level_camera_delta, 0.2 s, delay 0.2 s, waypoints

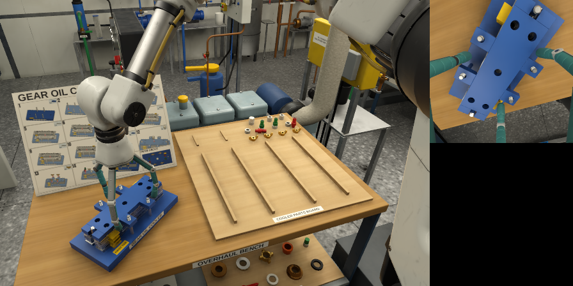R -217 555 542, 0 100 0, 87 0 -50, 121, tips 0 -62 200, 62 34 200, -60 34 200. Base. Camera 1483, 0 56 83, 100 -1 0

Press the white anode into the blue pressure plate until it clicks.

R500492500500500501491t500499500i494498500m505498500 B500500500
